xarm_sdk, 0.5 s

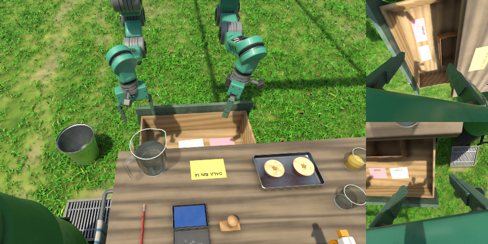R 407 -284 285, 16 5 -99, 5 -100 -4, 104. L 471 73 309, 2 -17 -99, 80 -58 12, 104. Base. Camera 1008 -249 955, -61 15 -78, 25 97 -1
right.set_servo_cartesian([407.4, -284.1, 284.8, -177.5, -9.2, 2.2])
right.set_gripper_position(850)
left.set_servo_cartesian([470.9, 72.7, 308.6, 173.1, 6.9, 53.2])
left.set_gripper_position(850)
base.move(0.0, 0.0, 0.0)

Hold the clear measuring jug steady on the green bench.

right.set_servo_cartesian([407.4, -284.2, 240.1, -177.5, -9.2, 2.3])
left.set_servo_cartesian([470.7, 72.7, 264.7, 173.1, 6.9, 53.2])
base.move(-0.2, 0.1, 0.0)
